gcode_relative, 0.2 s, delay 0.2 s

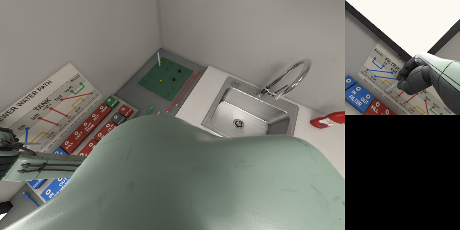R 349 504 1212, 27 26 -93, 64 67 38, 1, tips 19 46 148, 31 65 150, 8 68 149, -14 51 68. Base. Camera 86 -20 1641, 38 -14 -91, -34 -94 0

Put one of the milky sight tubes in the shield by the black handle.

G91 G1 X0.0 Y0.0 Z0.0 A0.0 B0.0 C0.0 S0.0
M100 (base) 0.1 0.0 5.6
